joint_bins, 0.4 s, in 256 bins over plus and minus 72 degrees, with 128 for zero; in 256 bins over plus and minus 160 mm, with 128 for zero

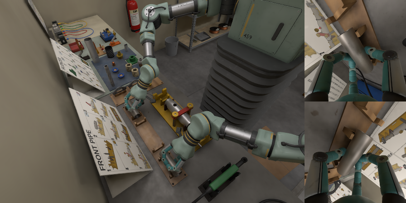R joints 83 38 -120 93 48 -53 104, 637 -251 45, 60 0 -80, 80 0 60, 26, tips 0 -33 146, 8 13 139, -6 13 139. L joints 67 26 -95 91 52 -76 102, 637 107 45, 60 0 -80, -80 1 -60, 26, tips 0 33 146, 7 -13 140, -6 -13 139. Torso joints 487. Base. Camera 764 255 687, -30 -57 -76, -84 53 -7

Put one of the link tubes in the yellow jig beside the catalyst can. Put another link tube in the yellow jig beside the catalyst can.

140 133 125 142 136 120 130 20 128 128 128 128 128 128 128 128 128 137 132 127 142 139 116 135 20 128 128 128 128 128 128 128 128 128 126 128 128 128
